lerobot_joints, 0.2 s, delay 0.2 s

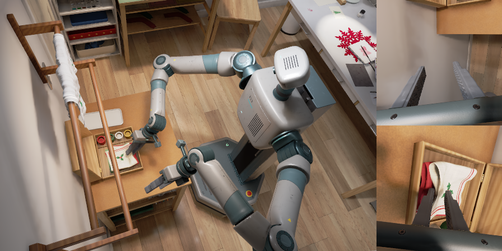R joints 59 36 -80 110 32 -75 -16, 672 -131 55, 57 10 -81, 82 1 58, 23. L joints 118 41 -100 121 -103 79 -1, 637 173 400, 58 -1 -81, -81 -13 -58, 59. Torso joints 707. Base. Camera 738 435 1448, -26 -40 -88, -93 34 13
{"right_j1.pos": 59.0, "right_j2.pos": 36.2, "right_j3.pos": -79.6, "right_j4.pos": 110.2, "right_j5.pos": 31.6, "right_j6.pos": -74.6, "right_j7.pos": -16.3, "right_grip.pos": 18, "left_j1.pos": 117.8, "left_j2.pos": 41.2, "left_j3.pos": -100.0, "left_j4.pos": 120.8, "left_j5.pos": -103.0, "left_j6.pos": 79.3, "left_j7.pos": -1.1, "left_grip.pos": 46, "t1.pos": 707.2, "forward.pos": 0.0, "left.pos": 0.0, "turn_left.pos": 0.0}

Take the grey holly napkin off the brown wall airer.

{"right_j1.pos": 59.9, "right_j2.pos": 37.5, "right_j3.pos": -78.9, "right_j4.pos": 115.9, "right_j5.pos": 31.6, "right_j6.pos": -78.7, "right_j7.pos": -14.4, "right_grip.pos": 18, "left_j1.pos": 117.8, "left_j2.pos": 41.2, "left_j3.pos": -100.1, "left_j4.pos": 120.7, "left_j5.pos": -103.1, "left_j6.pos": 79.3, "left_j7.pos": -1.2, "left_grip.pos": 46, "t1.pos": 707.2, "forward.pos": 0.0, "left.pos": 0.0, "turn_left.pos": 0.0}
